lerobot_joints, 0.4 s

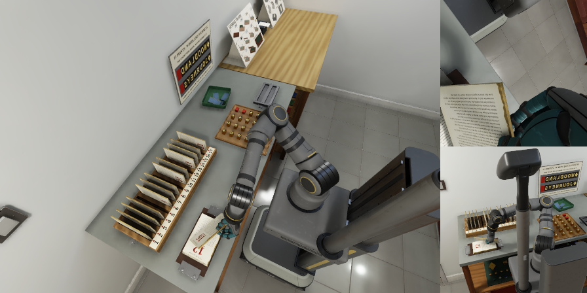R joints 31 64 102 127 110 -64 97, 316 286 118, 67 29 -69, -74 20 -64, 1, tips 13 34 103, 18 49 104, 3 47 105. Torso joints 576. Base. Camera 204 453 887, 28 -52 -81, -90 -43 -4
{"j1.pos": 31.3, "j2.pos": 64.0, "j3.pos": 101.8, "j4.pos": 126.7, "j5.pos": 109.7, "j6.pos": -63.5, "j7.pos": 96.9, "grip.pos": 1, "thumb_x.pos": 13.2, "thumb_y.pos": 34.5, "thumb_z.pos": 103.4, "index_x.pos": 17.6, "index_y.pos": 48.6, "index_z.pos": 104.2, "middle_x.pos": 2.9, "middle_y.pos": 46.6, "middle_z.pos": 104.6, "t1.pos": 576.0, "forward.pos": 0.0, "left.pos": 0.0, "turn_left.pos": 0.0}

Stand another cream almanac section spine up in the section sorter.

{"j1.pos": 58.6, "j2.pos": 74.5, "j3.pos": 113.0, "j4.pos": 132.7, "j5.pos": 118.6, "j6.pos": -63.6, "j7.pos": 107.4, "grip.pos": 0, "thumb_x.pos": 13.6, "thumb_y.pos": 43.3, "thumb_z.pos": 100.1, "index_x.pos": 17.4, "index_y.pos": 43.6, "index_z.pos": 102.6, "middle_x.pos": 3.3, "middle_y.pos": 43.1, "middle_z.pos": 103.1, "t1.pos": 576.7, "forward.pos": 0.0, "left.pos": -0.1, "turn_left.pos": 0.0}
